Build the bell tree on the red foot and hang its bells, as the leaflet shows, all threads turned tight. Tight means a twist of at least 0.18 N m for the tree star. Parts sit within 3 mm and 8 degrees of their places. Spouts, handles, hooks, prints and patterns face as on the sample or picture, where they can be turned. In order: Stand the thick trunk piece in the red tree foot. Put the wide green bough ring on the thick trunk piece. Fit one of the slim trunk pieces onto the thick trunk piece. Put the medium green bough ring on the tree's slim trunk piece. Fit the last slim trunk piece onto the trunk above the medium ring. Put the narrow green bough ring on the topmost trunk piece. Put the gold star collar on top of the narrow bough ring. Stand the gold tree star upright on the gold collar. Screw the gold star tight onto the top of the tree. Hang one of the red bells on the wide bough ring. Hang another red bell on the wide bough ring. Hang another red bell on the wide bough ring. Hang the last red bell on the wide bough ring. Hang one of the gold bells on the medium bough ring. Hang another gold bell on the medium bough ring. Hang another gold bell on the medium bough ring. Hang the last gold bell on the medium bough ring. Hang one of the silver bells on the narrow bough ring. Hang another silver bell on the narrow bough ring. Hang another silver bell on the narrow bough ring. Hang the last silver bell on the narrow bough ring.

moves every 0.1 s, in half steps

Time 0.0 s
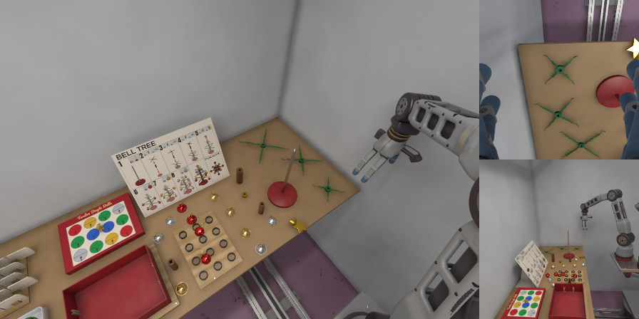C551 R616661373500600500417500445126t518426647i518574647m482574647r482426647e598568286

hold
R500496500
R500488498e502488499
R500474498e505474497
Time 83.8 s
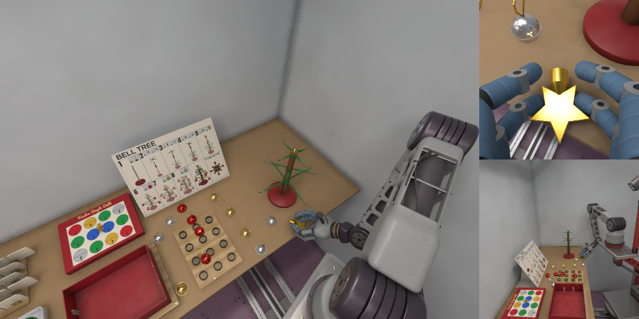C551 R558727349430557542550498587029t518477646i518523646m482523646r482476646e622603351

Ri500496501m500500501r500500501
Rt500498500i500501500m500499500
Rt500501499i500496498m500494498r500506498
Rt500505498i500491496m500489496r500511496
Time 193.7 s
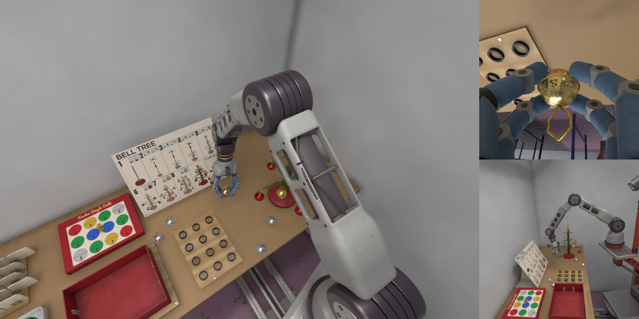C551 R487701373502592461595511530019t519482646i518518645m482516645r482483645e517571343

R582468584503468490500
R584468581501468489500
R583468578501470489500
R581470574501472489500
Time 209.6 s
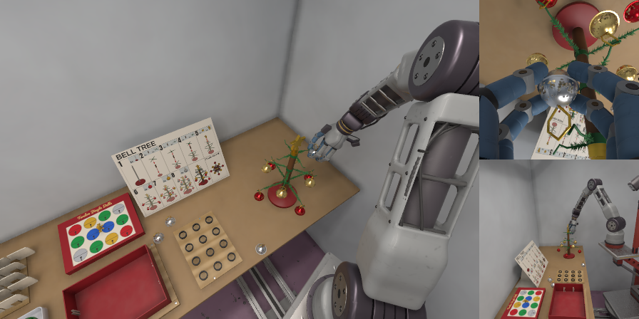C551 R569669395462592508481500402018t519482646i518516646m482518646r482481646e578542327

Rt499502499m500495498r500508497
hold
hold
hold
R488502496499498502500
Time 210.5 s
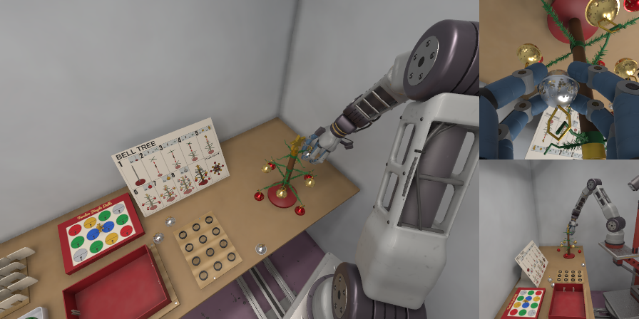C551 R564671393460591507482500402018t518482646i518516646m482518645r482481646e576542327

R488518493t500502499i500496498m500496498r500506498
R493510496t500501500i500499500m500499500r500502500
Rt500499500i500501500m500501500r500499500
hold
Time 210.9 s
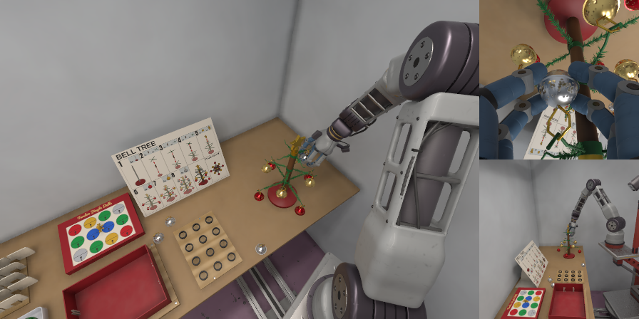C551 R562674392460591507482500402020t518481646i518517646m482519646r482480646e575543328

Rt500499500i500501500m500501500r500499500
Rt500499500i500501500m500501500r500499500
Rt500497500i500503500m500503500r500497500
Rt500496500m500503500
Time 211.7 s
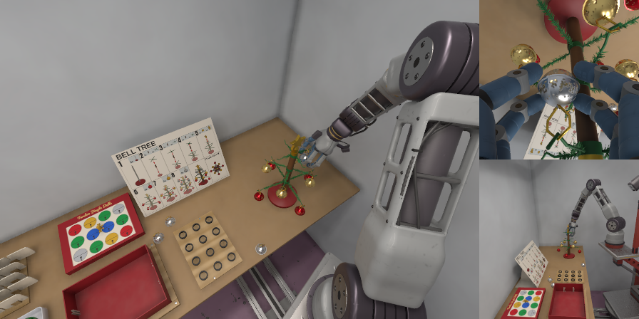C551 R562673392460591507482500402030t518477646i518523646m482523646r482476646e575543328

hold
hold
R507480499t500496500i500505500m500504500r500496500
R515458497t500495500m500505500r500495500
R522432493503498499500m500504500
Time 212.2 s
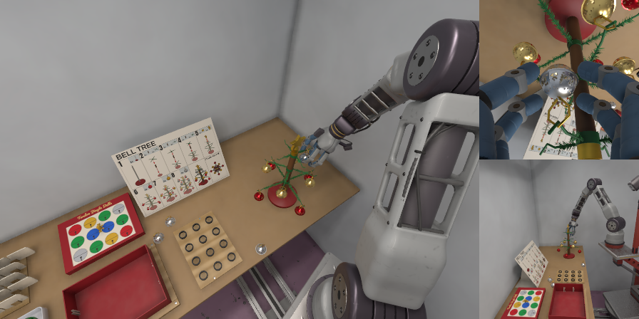C551 R563669392460591507482500402038t518473647i518527646m482527646r482473646e576541325

R520416492508494498500t500499500i500501500m500501500r500499500
R508394493519490494500t500497500i500503500m500503500r500497500
R493382492527484492500
R479374493531480489500t500498500
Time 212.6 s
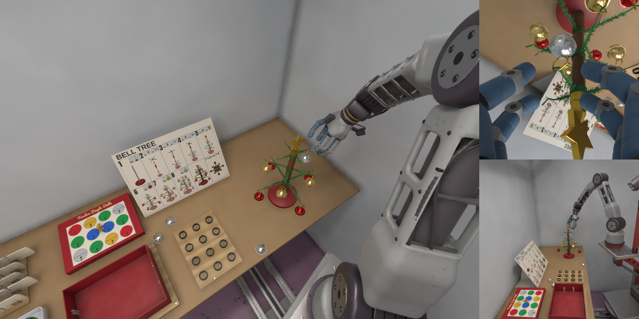C551 R566651391462591514488510401043t518470647i518529646m482529647r482471646e572531308

R467378494532476487500
R435404486527468487500
R404438476517458489500
R384482468507454490500
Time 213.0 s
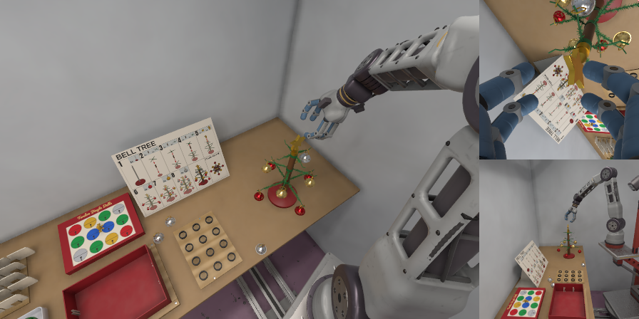C551 R552628388466590525514532406046t518469647i518531646m482531647r482469646e565525289

R381514464498454490500
R381540464491456491500
R384554466487456491500
R389564466487456491500
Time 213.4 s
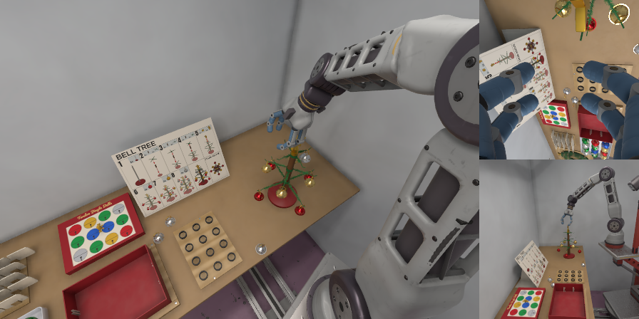C551 R527634379467594510547525415046t518469647i518531646m482531647r482469646e559526293

R392568470487456491500
R391570476488456489500
R388570481490456488500
R388572488492456489500
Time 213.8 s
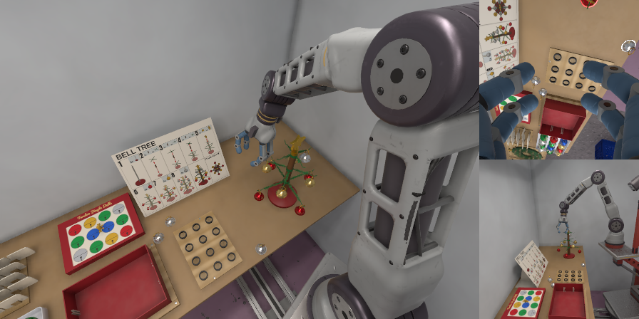C551 R504649373475597492573513433046t518469647i518531646m482531647r482469646e547532308

R388574493494458490500
R388576493497460489500
R390574489498460490500
R392576486498460492500
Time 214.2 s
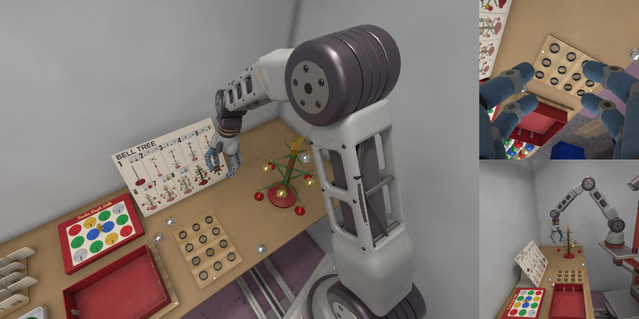C551 R481665371488598483591504459046t518469647i518531646m482531647r482469646e529544320

R392578481498462495500
R394578473498464495500
R400578467497464496500
R401580461499464497500
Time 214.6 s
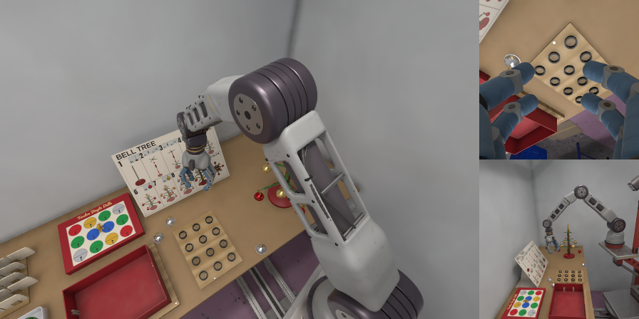C551 R459682366498598478599499485046t518469647i518531646m482531647r482469646e509559326

R403580457498466499500
R400578458500466500500
R402578462502468501500
R411578467503472504500
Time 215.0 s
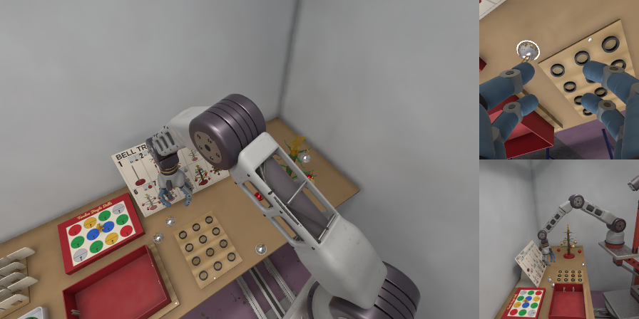C551 R438698357505598479599498511046t518469647i518531646m482531647r482469646e491576325

R425576474503478504500
R450564483503488504500
R476548490501494503500
R493524496
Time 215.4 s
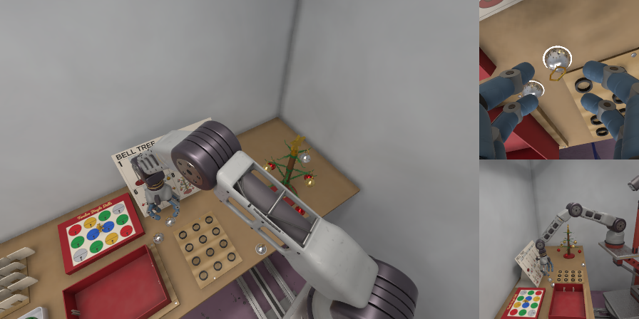C551 R427711353506598480598499522046t518469647i518531646m482531647r482469646e483589324

R498510499
hold
hold
R501520498
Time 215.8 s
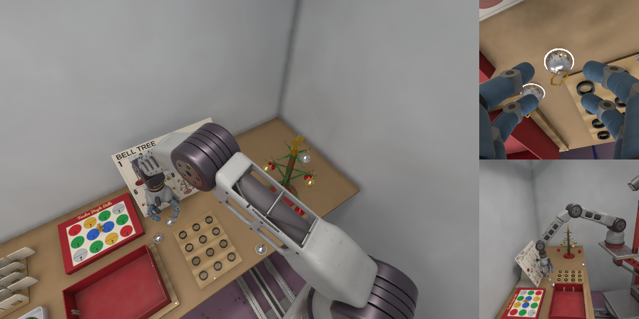C551 R427713353505598480598499522046t518469647i518531646m482531647r482469646e482590324

R501542498
R502554496498500499500
R502552496t500502500i500499500m500498500r500501500
R500548496t500505500i500495500m500495500r500505500
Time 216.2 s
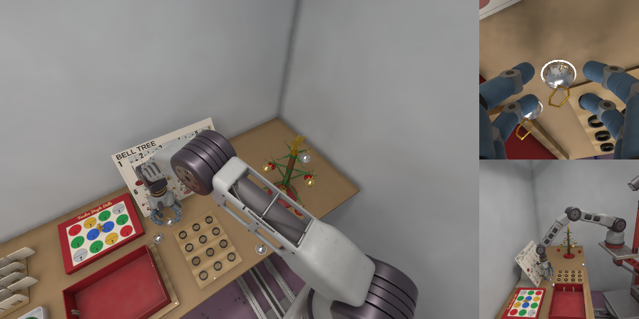C551 R427723352505598479598499522045t518469647i518531646m482531647r482469646e480597326

R501540494t500509500i500492500m500492500r500508500
R500522496t500510500i500490500m500490500r500510500
Rt500505500i500496500m500495500r500504500
R500500500t500504500i500496500m500495500r500504500
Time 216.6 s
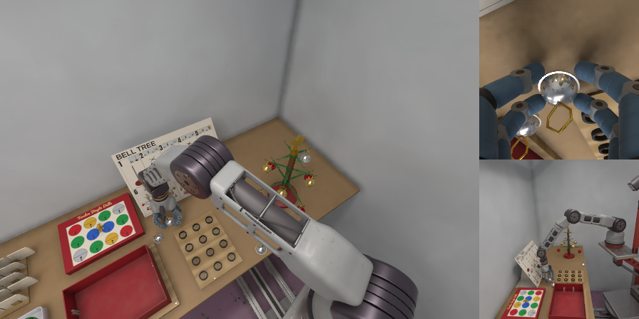C551 R427728351505598479598499522026t518479647i518522646m482522647r482478646e479600326

hold
Rt500505498i500493498m500493498r500507498
Ri500496498m500495498r500505498
Rt500503499i500497499r500503499
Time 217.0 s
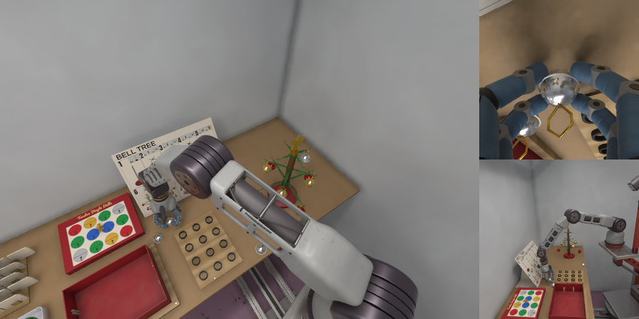C551 R427729351505598479598499522020t519482646i518518645m482519646r482481646e479600326

Ri500497499m500495498r500504499
Rt500503499i500495499m500493498r500505499
Rt500504499r500506499
R500498500m500493498r500506498
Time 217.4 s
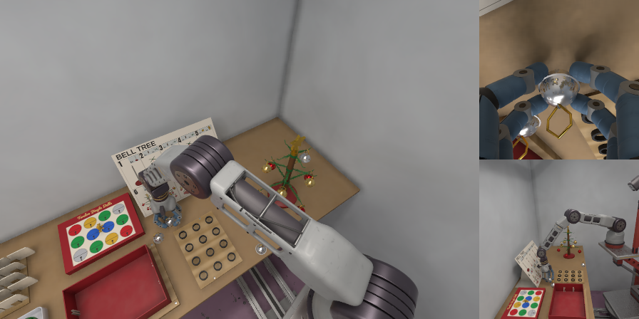C551 R427729351505598479598499522019t519482646i518518645m482519646r482481646e479600326

R502480501i500495499
R506460506t500504498i500495498r500507497
R519442519497500501500i500494498m500492497
R539436534495500502500t500504498
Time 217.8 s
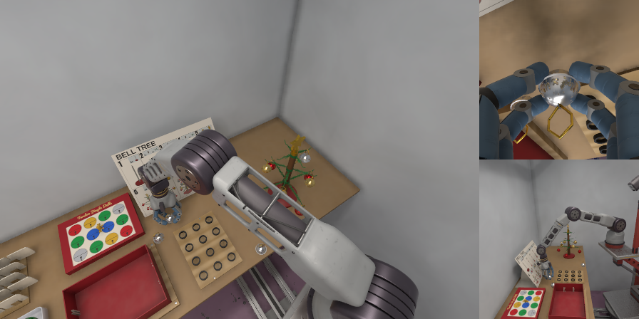C551 R429721353505598479598500522018t519483645i518518645m482519646r482482645e481595326

R560438557495500502500
R577448572494500503500t499505499i500494498r500507498
R587454580494498503500
R588452581494498503500i500493498m500491498
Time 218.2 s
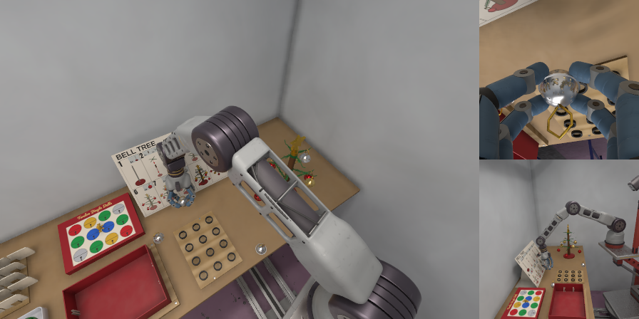C551 R442711365503597475598503522018t519483646i518518645m482518645r482482645e493585334

R588452581494498503500t500505498m500491497r500508498
R590454582494498503500
R590454582494500503500
R591454580493500501500t500506498i500492497m500490497r500509497
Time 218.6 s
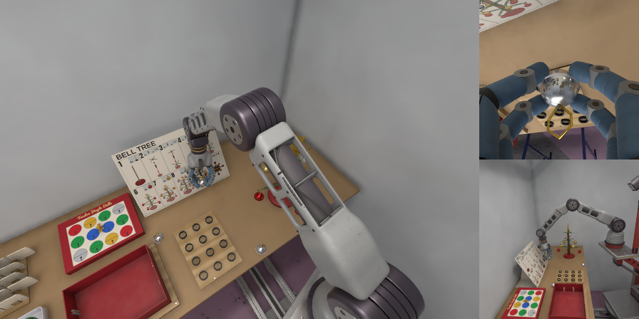C551 R463699384500595470597507523018t519483646i518517645m482518646r482482645e507580343

R593452576495502502500
R597452569495502502500
R601452562496504500500
R603454557496508498500
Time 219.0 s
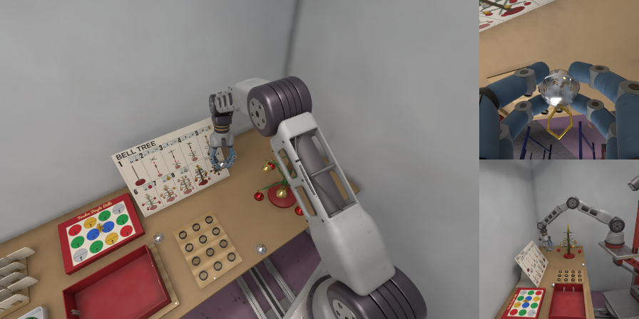C551 R481690397498594466597510521017t519484646i518517645m482518646r482482645e521578350

R607454550496512498500
R613454544497514496500
R616458532498516495500
R619458522499518493500
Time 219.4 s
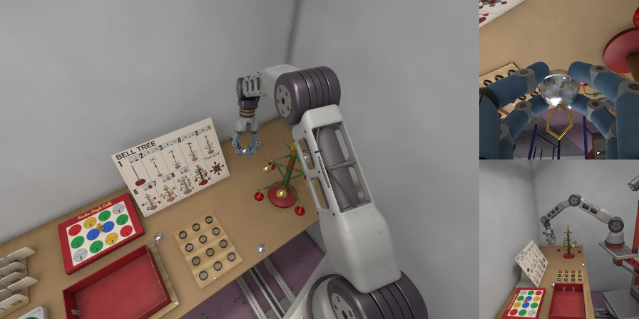C551 R507679408496593465599508510017t519484646i518517645m482518646r482482645e535573353

R618458517499520493500
R615460513500520491500
R601466506499518493500
R582474498501516494500
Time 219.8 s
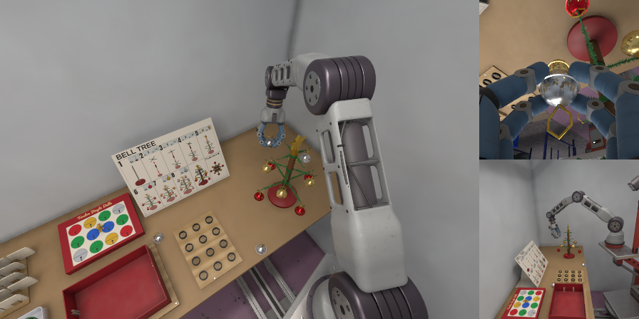C551 R531671411496594465600503496017t519484646i518517645m482518646r482482645e548566351

R559484486500510496500
R537490477
R517496482
hold
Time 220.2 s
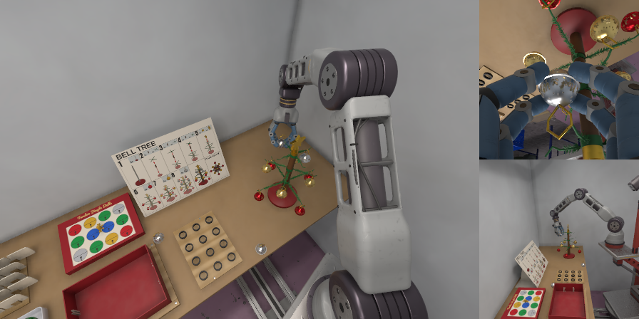C551 R540669408496594466600501491017t519484646i518517645m482518646r482482645e553561348

hold
hold
R504502488
R508504477498498499500
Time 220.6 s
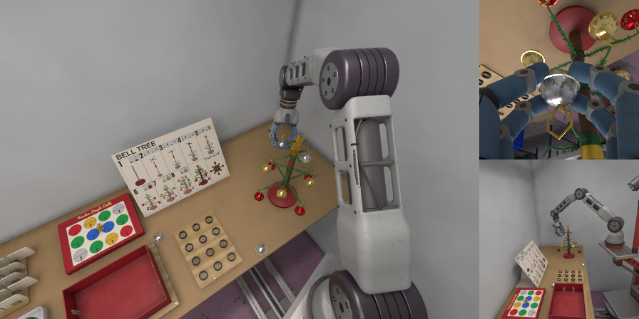C551 R540669406496594465600501492017t519484646i518517645m482518646r482482645e553561348

R509508475
R509516480500498500500
R507520483
R505518487t499504498i501494498m501493497r501507497
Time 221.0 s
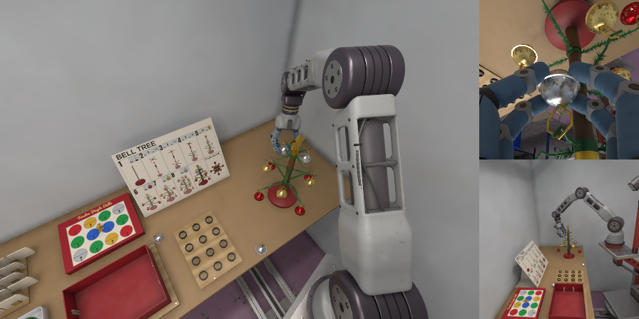C551 R542672402497594465600501493017t519484646i518517645m482518646r482482645e554559346

R504512493t500501499i500498499m500497499r500502499
Rt500499500i500501500m500501500r500499500
R500500500
Rt500499500i500501500m500501500r500499500
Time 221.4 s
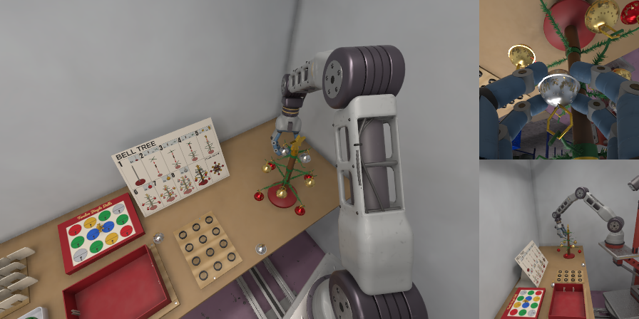C551 R542673401497594465600501493020t519482646i518518645m482519646r482480646e554559347

Ri500501500m500501500r500499500
Rt500497500i500503500m500503500r500497500
Rt500497500i500504500m500504500r500497500
Ri500503500m500503500
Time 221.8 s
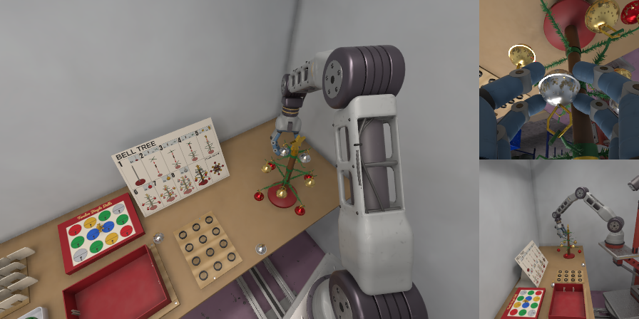C551 R542673401497594465600501493027t519479646i518522645m482523646r482478646e554559346

Rt500498500
Rt500498501i500501501r500499501
Rt500498501i500501501
Ri500501501
Rt499499500
Ri500501500m500501500
R499498502t500498500i500502500m500502500r500498500
R501482507t500495500i500505500m500505500r500495500
R501462512
